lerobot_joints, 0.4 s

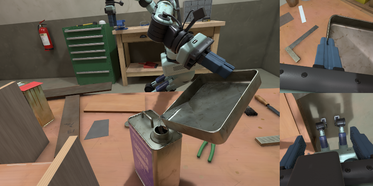R joints -42 29 -4 57 -21 97 34, 363 3 486, 0 0 -100, 0 -100 0, 94. L joints 80 35 -1 49 -57 59 -107, -135 858 379, -73 49 -47, 65 70 -29, 2. Torso joints 161. Camera 41 1247 520, 12 -89 -45, -99 -9 -8
{"right_j1.pos": -41.8, "right_j2.pos": 28.6, "right_j3.pos": -3.9, "right_j4.pos": 57.1, "right_j5.pos": -21.0, "right_j6.pos": 97.2, "right_j7.pos": 34.2, "right_grip.pos": 100, "left_j1.pos": 79.8, "left_j2.pos": 34.8, "left_j3.pos": -1.1, "left_j4.pos": 49.1, "left_j5.pos": -57.5, "left_j6.pos": 59.1, "left_j7.pos": -107.2, "left_grip.pos": 2, "t1.pos": 160.9}

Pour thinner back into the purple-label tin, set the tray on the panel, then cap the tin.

{"right_j1.pos": -41.8, "right_j2.pos": 28.6, "right_j3.pos": -3.9, "right_j4.pos": 57.1, "right_j5.pos": -21.0, "right_j6.pos": 97.1, "right_j7.pos": 34.2, "right_grip.pos": 100, "left_j1.pos": 78.9, "left_j2.pos": 34.8, "left_j3.pos": -1.6, "left_j4.pos": 48.6, "left_j5.pos": -58.4, "left_j6.pos": 60.1, "left_j7.pos": -107.4, "left_grip.pos": 0, "t1.pos": 160.9}
